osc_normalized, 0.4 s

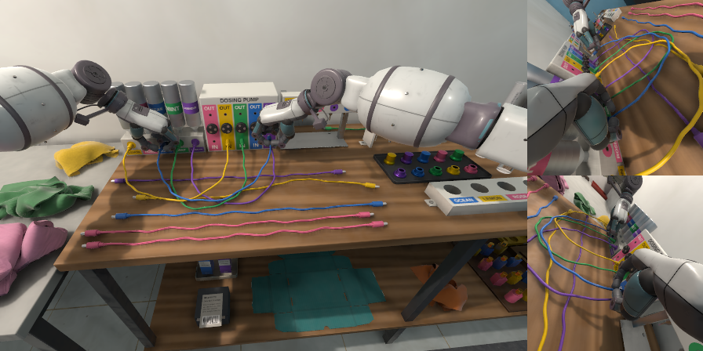R 901 -80 864, 25 10 -96, 36 91 19, 0, tips 24 50 134, 31 66 136, 9 56 79. L 938 261 837, 21 -2 -98, 0 100 -2, 4, tips 23 -40 133, 26 -76 135, 9 -54 92. Base. Head -5 38. Camera 262 -7 1247, 78 -6 -62, -8 -100 0

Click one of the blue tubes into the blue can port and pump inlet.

[0.026, -0.205, 0.020, -0.044, 0.079, -0.414, 1.00, 0.004, 0.027, -0.023, 0.005, -0.033, -0.028, 0.000, -0.001, -0.007, -0.138, 0.000, 0.160, 0.000, 0.000, 0.000, 0.92, 0.008, -0.001, 0.000, -0.001, -0.003, -0.003, 0.000, 0.000, 0.000, -0.002, 0.000, 0.001, 0.000, 0.000]
